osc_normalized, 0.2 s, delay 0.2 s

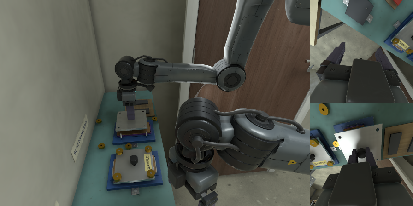R 369 -451 92, 0 -1 -100, -37 -93 1, 27. L 390 -41 129, 0 0 -100, 0 -100 0, 94. Base. Camera 557 123 517, -40 -75 -53, -88 47 -1

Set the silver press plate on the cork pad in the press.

[-0.001, 0.005, -0.011, 0.000, 0.000, 0.000, 1.00, 0.000, 0.000, 0.000, 0.000, 0.000, 0.000, -1.00, 0.000, 0.000, 0.000]
